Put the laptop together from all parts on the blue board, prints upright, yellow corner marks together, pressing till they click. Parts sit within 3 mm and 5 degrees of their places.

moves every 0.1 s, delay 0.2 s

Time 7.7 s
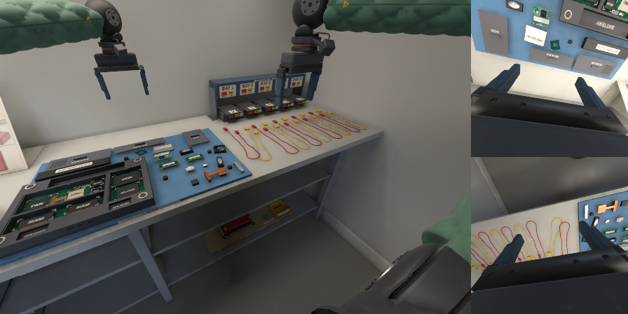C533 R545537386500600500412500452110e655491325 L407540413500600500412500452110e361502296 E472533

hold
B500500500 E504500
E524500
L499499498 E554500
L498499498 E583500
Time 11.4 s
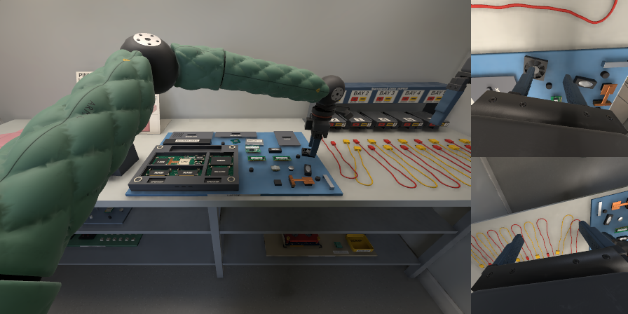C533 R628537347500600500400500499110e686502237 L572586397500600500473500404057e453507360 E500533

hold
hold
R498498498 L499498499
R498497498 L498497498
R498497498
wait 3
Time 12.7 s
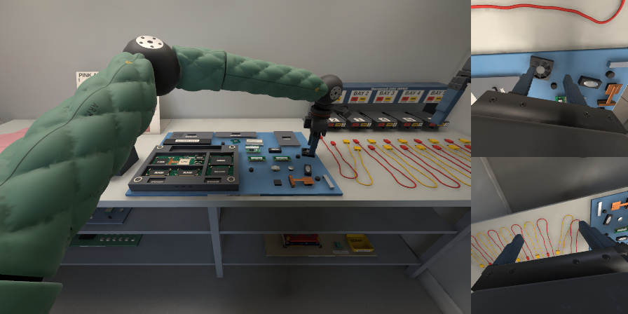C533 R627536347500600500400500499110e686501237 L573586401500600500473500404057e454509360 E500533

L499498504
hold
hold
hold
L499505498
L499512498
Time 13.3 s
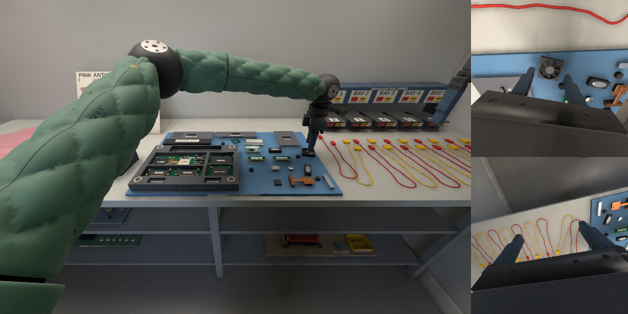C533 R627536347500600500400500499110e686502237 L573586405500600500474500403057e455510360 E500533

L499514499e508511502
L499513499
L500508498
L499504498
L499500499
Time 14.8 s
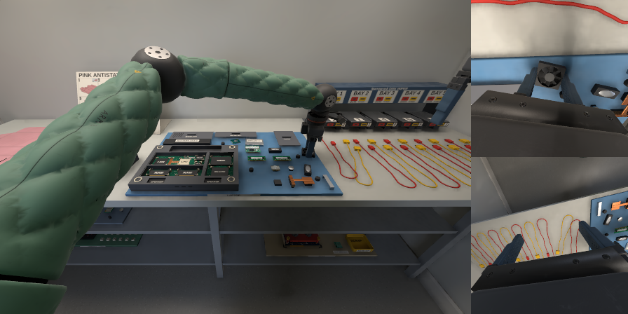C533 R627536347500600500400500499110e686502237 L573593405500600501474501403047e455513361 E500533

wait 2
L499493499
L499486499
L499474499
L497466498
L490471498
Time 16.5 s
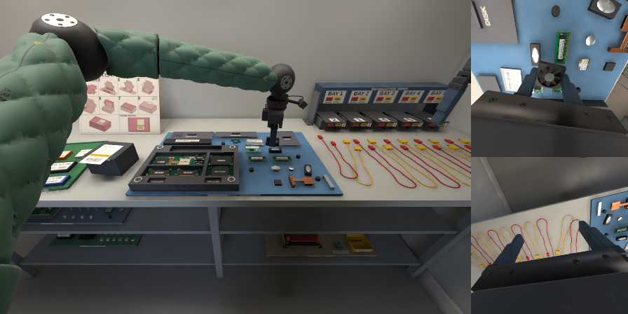C533 R628536347500600500400500499110e687502237 L531578399500600501481501402047e414500355 E500533

L439497491500496500500
L438499491500497501500e451505482
L440499492500497501500e455504480
L439498492500497500500e454505477
L440499491499497500500e454508475
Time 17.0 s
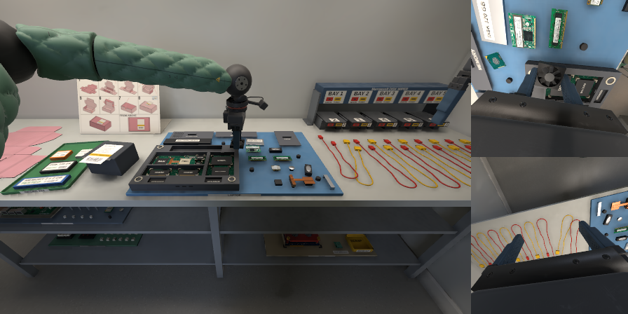C533 R628536347500600500400500499110e687502237 L496578395500600501488501401047e379500341 E500533

L439498491499497500500e455509473
L440499492500497500500e458510472
L439499492500496501500e458512470
L439500491500496501500e460514469
L439502491500497500500e461515467
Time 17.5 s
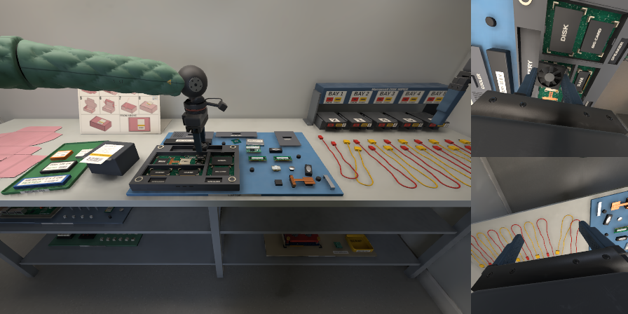C533 R628536347500600500400500499110e688502237 L467578391501600500493500400047e358503328 E500533

L442503492500497500500e465515468
L457506494e477513479
L472509496
L488511498500499501500
L497512499
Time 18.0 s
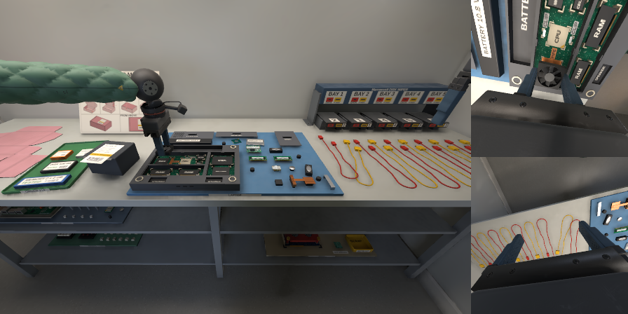C533 R629536347500600500400500499110e688503238 L437580387501600501499501400047e337510310 E500533

L500508499500500500500
L500504499
L499501499
hold
hold
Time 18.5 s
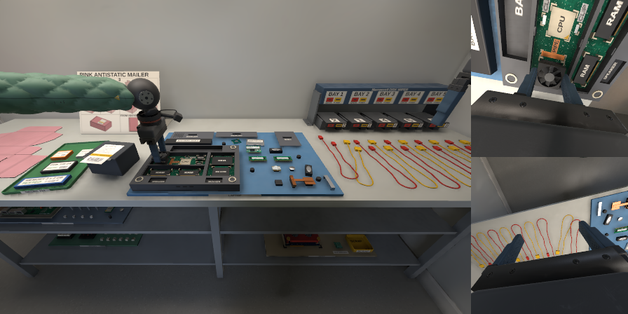C533 R629537347500600500400500499110e688503238 L434586386500600500500500400047e335513309 E500533

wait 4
L500499499
hold
hold
hold
L498502499
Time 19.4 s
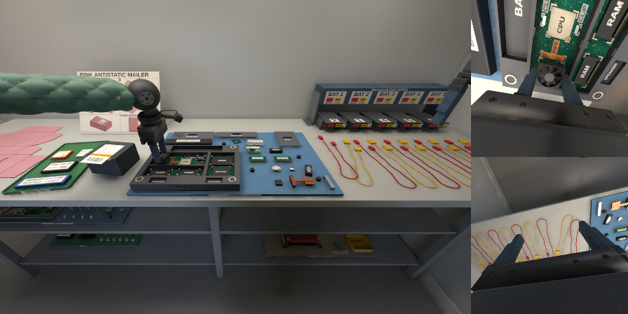C533 R629537347500600500400500499110e688503238 L434586387500600500500500400047e336513309 E500533

L497504499500499500500
L498505499
L499504499
L499503499
L499502499
L499501499
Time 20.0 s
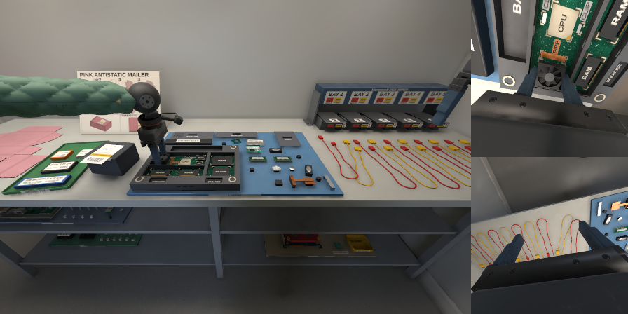C533 R629536347500600500400500499110e688503238 L434588387500600500501500400047e335514309 E500533

L499500499500500500510
L499499499500500500504
hold
hold
hold
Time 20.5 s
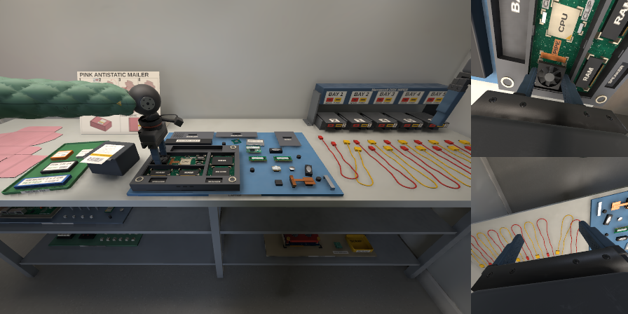C533 R629537347500600500400500499110e688503238 L434589386500600500500500400056e335515309 E500533

L499494499
L499489499
L499491499
hold
hold
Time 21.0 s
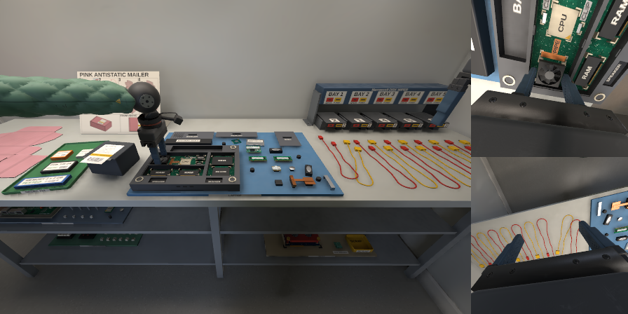C533 R629537347500600500400500499110e688503238 L434587386500600500501500400051e335514309 E500533

L499499499500500500460
L499499499500500500460
L499499499500500499460
L499499499500500499471
hold
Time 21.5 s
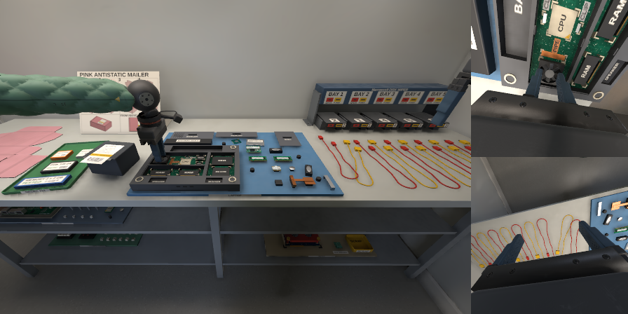C533 R629537347500600500400500499110e688503238 L434586386500600500501500400018e335514309 E500533

hold
hold
hold
L499500499
L499504499e504499504
L499508499
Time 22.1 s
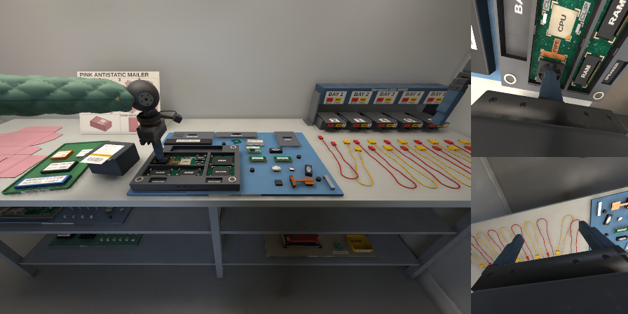C533 R629537347500600500400500499110e688503238 L434586387501600500501500400000e335514309 E500533

L499510499
L499515499
L499517499
L499518499
L499518499
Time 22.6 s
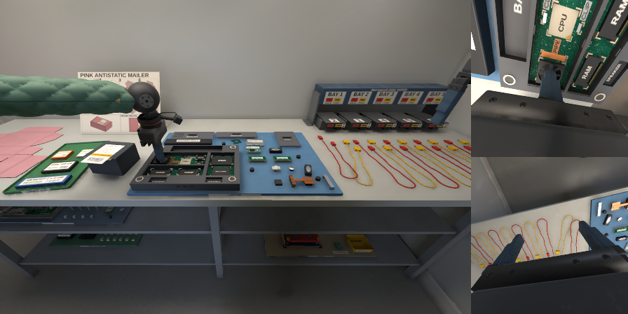C533 R628536348500600500400500499110e688502239 L433587387500600501501501400000e335514310 E500533

L499517499
L499510499
L499504499
L499502499500500500500
hold
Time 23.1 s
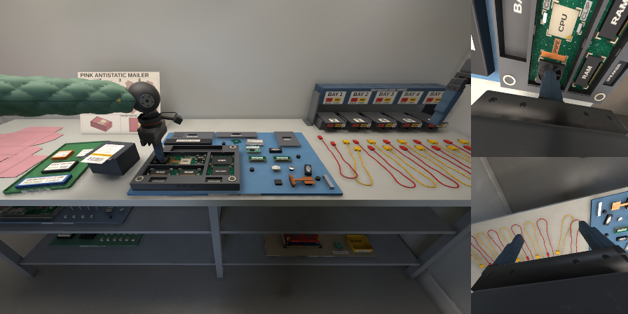C533 R628536348500600500400500499110e687502239 L433587387500600500501500400000e335514310 E500533

hold
hold
L500499499
L500496499
L499488499
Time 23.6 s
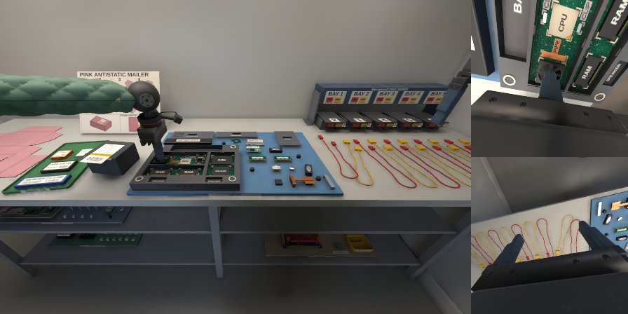C533 R629536348500600500400500499110e688502238 L433587387500600500501500400000e335514309 E500533

L500481499500501500540e504492502
L507481503500504500540e509490508
L517485510501509500540e516491517
L533491521500517500530e529492532
L547494530500524500500e542494545
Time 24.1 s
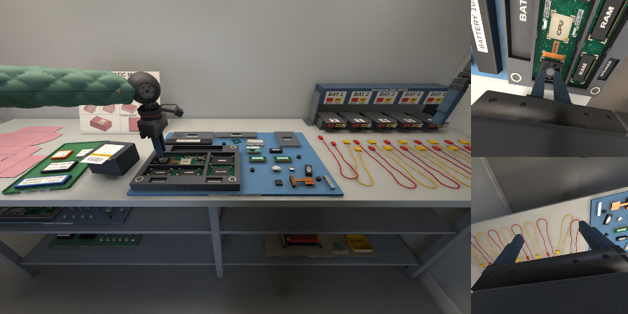C533 R629536347500600500400500499110e688503238 L436581388500600500496500400028e337511309 E500533

L553496533500527500500e547496547
L554497533500528500500e550498546
L554497532501528499500e552502544
L553498532501528499500e553505541
L553499533501528499500e555509540
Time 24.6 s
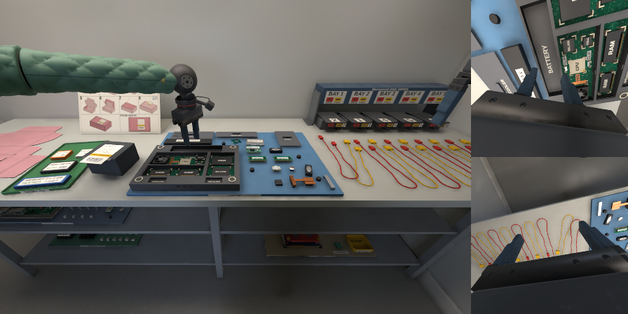C533 R628537347500600499400500499110e688503237 L462578405500600499451499413047e357507330 E500533

L554500534500528500500e558511538
L553502533500527500500e559513535
L550504531501526499500e557515531
L537506523501520499500
L523509514501513500500
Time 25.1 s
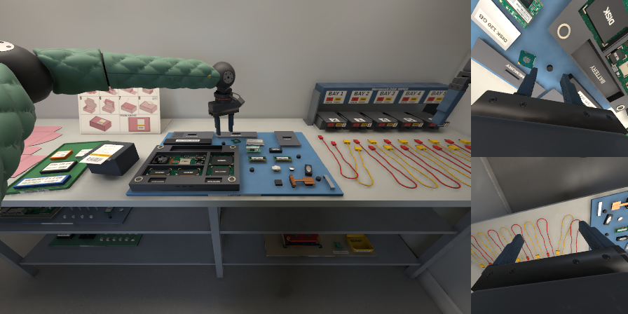C533 R628536347500600500400500499110e687502237 L492579423500600499414499449047e386510349 E500533

L509509506
L501509501501501499500
L498507500
L498504499
hold
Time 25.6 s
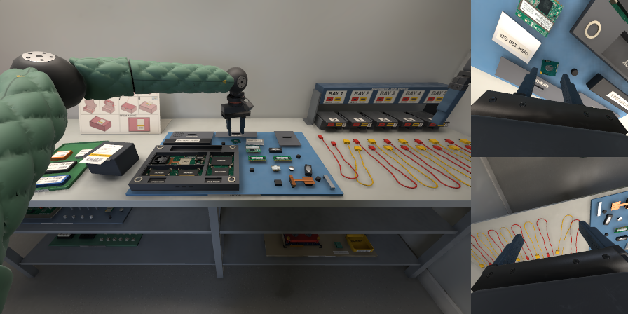C533 R628536347500600500400500499110e687502237 L501585429500600500407500464047e398515356 E500533

hold
hold
hold
hold
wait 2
L499498499
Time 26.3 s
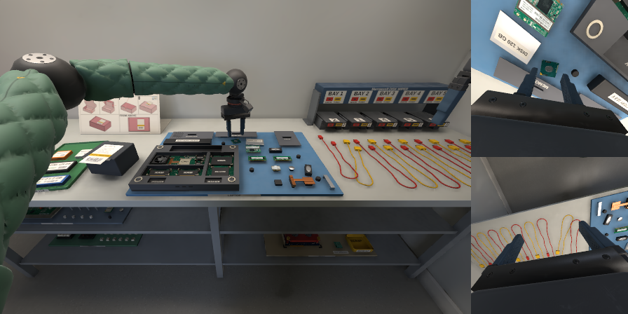C533 R628536347500600500400500499110e687502237 L501585429500600500407500464047e397516356 E500533

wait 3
L499506500500499500500
L499512500500497500500
L499514500
L499512500
L499510499
L499506499
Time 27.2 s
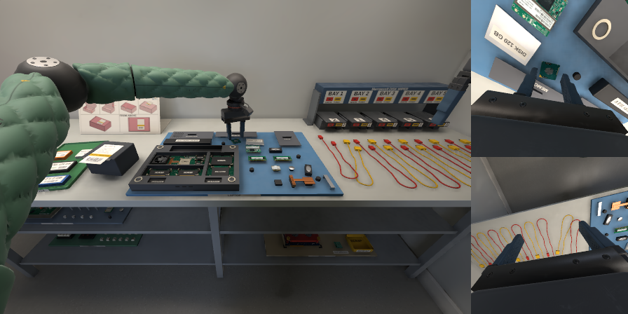C533 R628536347500600500400500499110e687502237 L501590430500600500408500462047e398518356 E500533

L499502499
L499500499
L499499499500500500496
hold
hold
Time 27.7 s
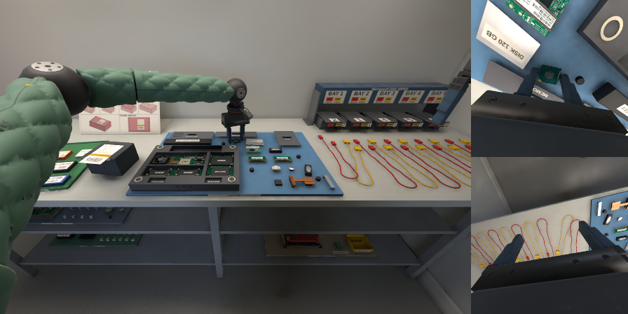C533 R628536347500600500400500499110e687502237 L501593430500600500408500462047e398520357 E500533

L499498499500500500496
hold
L499499499500500500496
hold
L499499499500500500496
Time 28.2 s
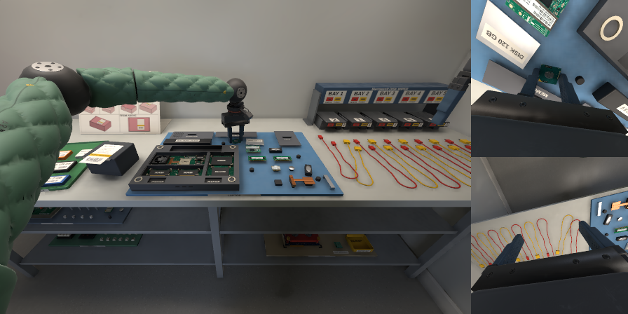C533 R628536347500600500400500499110e687502237 L501593430500600500408500462037e398520357 E500533

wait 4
L500493499
L500486499e507495501
L499474499
L498466498501499500500
L495471495500494500500
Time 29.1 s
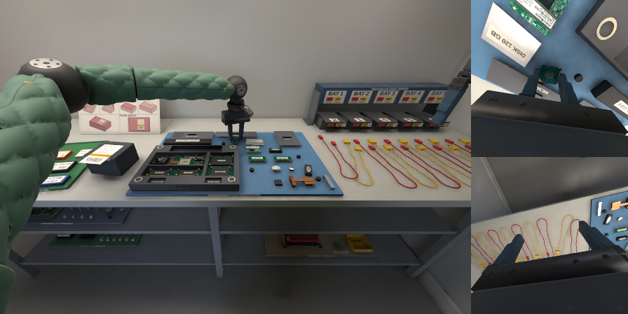C533 R628537347500600500400500499110e687502237 L501590430500600499408500462037e398519357 E500533

L491481492500487500500
L484489486500475500500
L478493479500464500500e482488489
L474494476500459499500e479486486
L474495476500459500500e480487486
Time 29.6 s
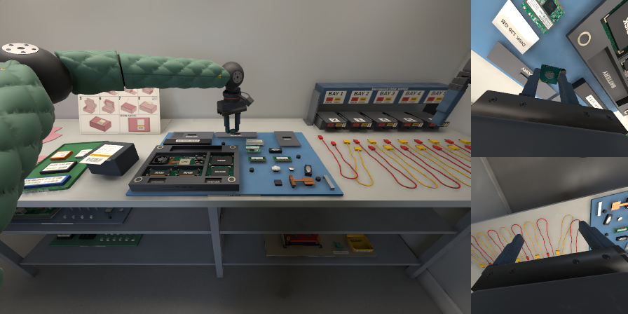C533 R628537347500600500400500499110e687502237 L496579425500600500423500437037e394512353 E500533

L474497476500457500500e480489486
L475498476500457500500e481489486
L475500477499458500500e482490486
L475498477499458500500e482490485
L475498476500458500500e482490484
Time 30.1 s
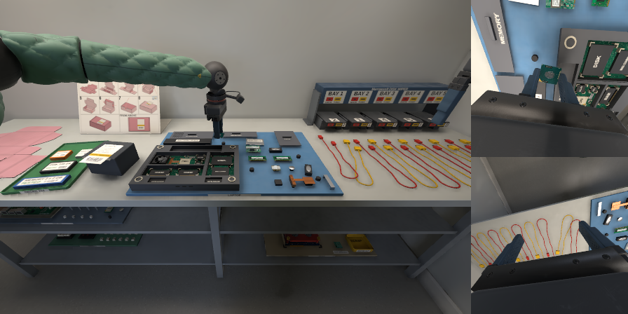C533 R628536347500600500400500499110e688502237 L483578413500600500491500400037e380502343 E500533

L474499476500458500500e481490483
L475498477500459500500e483489483
L475498477500459500500e485489483
L474500476500458500500e484490482
L475501476500458500500e485491482
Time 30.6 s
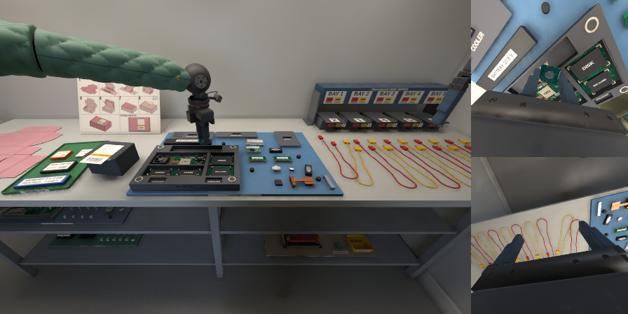C533 R628536347500600500400500499110e688502237 L469578400500600500564500423037e368495332 E500533

L475501477500459500500e486492482
L475503478499460500500e486493482
L481506483499470500500e490498489
L488508489500481500500e492509499
L495510494500491500500e494516506
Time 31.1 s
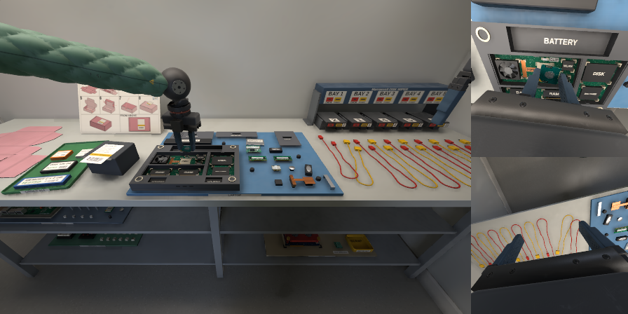C533 R628536347500600500400500499110e688502238 L456579389500600500599500489037e357489319 E500533

L498511498e497517509
L499508499e500512508
L499503499e502506506
Le503503505
hold
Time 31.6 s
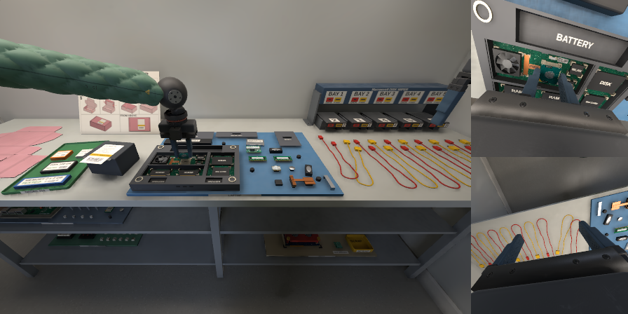C533 R628537347500600500400500499110e688503238 L455585387500600500600500500037e353495319 E500533

hold
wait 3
L500500499
hold
hold
hold
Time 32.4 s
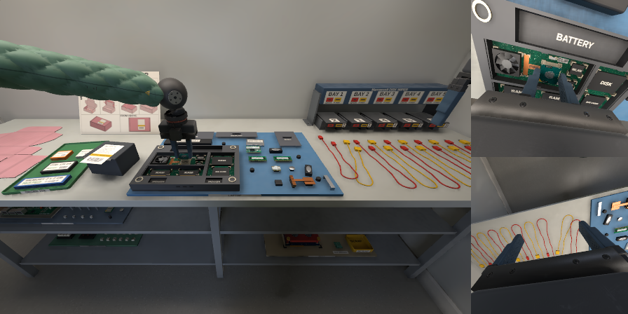C533 R628537347500600500400500499110e688503238 L455585387500600500600500500037e353495319 E500533

L499502499500500500504
L499506498
L499507498
L499505499
L499504499
L499504499
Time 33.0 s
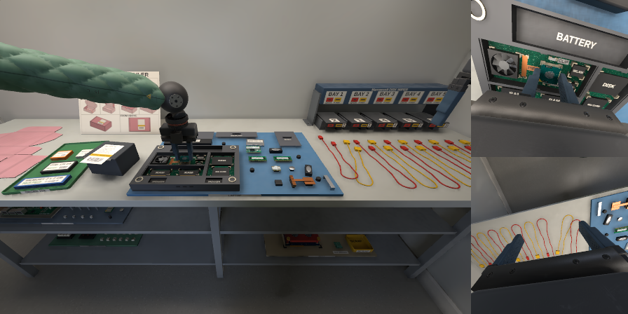C533 R628537347500600500400500499110e688503238 L455588386500600500600500500037e353496320 E500533

hold
L499501499500500500510
L499500499500500500504
hold
hold
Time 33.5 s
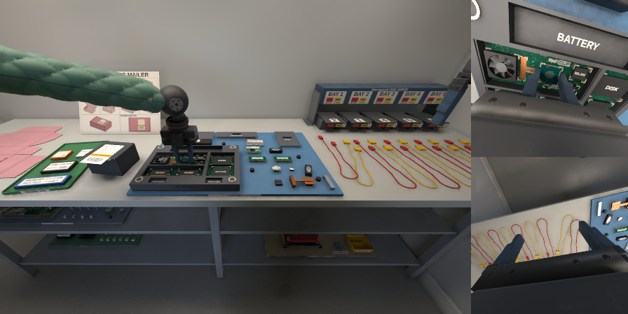C533 R628537347500600500400500499110e688503238 L455590386500600500600500500037e353497321 E500533

hold
hold
L499495499
L499490499
L499482499
L501477499500500500478
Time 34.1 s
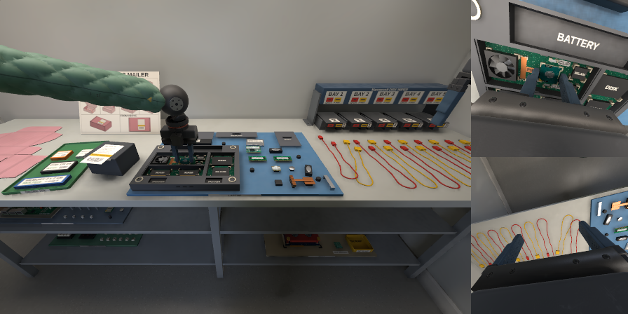C533 R628537347500600500400500499110e688503238 L455588386500600500600500500041e353497320 E500533

L508479497500503500500
L518484494500509500500e514492508
L534489489500517500500e525492517
L548493486500523500500e533494525
L556495484500526500500e538496529
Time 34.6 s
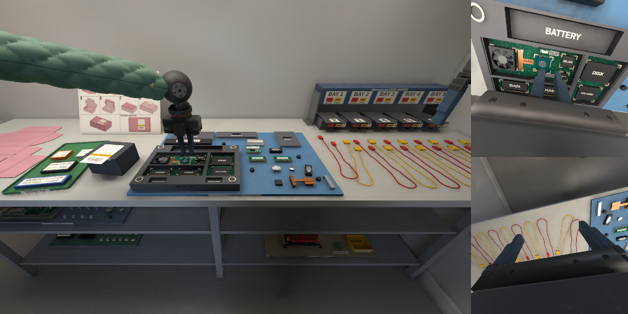C533 R628536347500600500400500499110e688502238 L461579385500600500600500491019e355493320 E500533

L556497483500526500500e540498529
L557498483500528499500e543500530
L555498483500527499500e543502529
L554499483500526499500e544503527
L556499483500527499500e547505527
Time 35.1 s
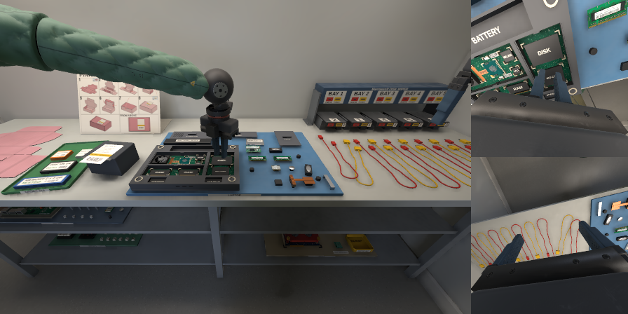C533 R628536347500600500400500499110e687502238 L494578376499600500580500440019e379489336 E500533

L557499483500527499500e550506526
L556498484500526499500
L556500484500527499500
L556500483500527500500
L556502483500527500500e556511519
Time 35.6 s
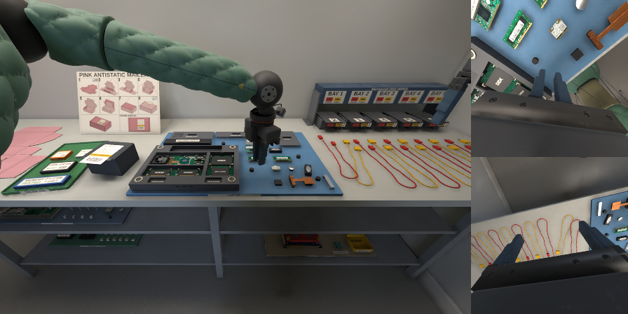C533 R628536347500600500400500499110e687502238 L522578368500600500545500411019e399490346 E500533

L554503484500526499500e554511516
L541506487500520499500
L523508493501511499500
L509510496501505499500
L501509498
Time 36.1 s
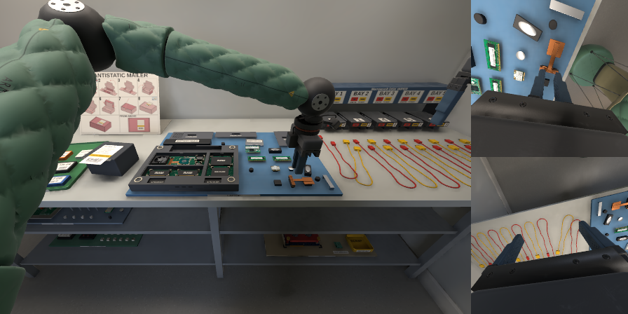C533 R628537347500600500400500499110e686502238 L549581361499600500502500400019e424495355 E500533

L499507499
L499504499
hold
hold
hold
